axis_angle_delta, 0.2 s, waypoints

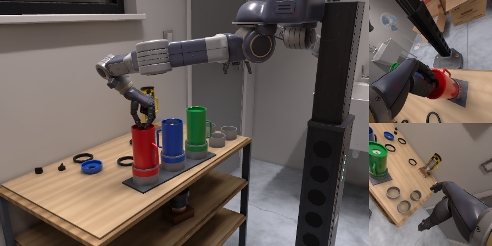R 394 -308 348, -2 -2 -100, 93 37 -2, 96, tips 15 -12 123, 24 106 124, 6 107 125, -10 40 66, -22 40 59. L 444 313 237, 0 1 -100, 79 61 1, 3, tips 16 -36 123, 24 -56 125, 6 -52 124, -10 -43 56, -22 -42 51. Base. Camera -345 1141 615, 56 -77 -31, -81 -59 -1

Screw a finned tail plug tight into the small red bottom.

right position: 0.0 0.0 0.0; thumb: 0.0 0.0 0.0; index: 0.1 0.1 0.0; ring: 0.0 0.0 0.0; little: 0.0 0.0 0.0
left position: 0.0 0.0 -0.1; rotation: 0.43 -0.90 0.04 0.3; gripper: 0.9; thumb: 0.1 0.3 0.0; index: 0.0 -0.5 0.0; middle: 0.1 -0.3 0.0; ring: 0.0 0.0 0.0; little: 0.1 0.1 0.1
base: 0.0 0.0 0.0
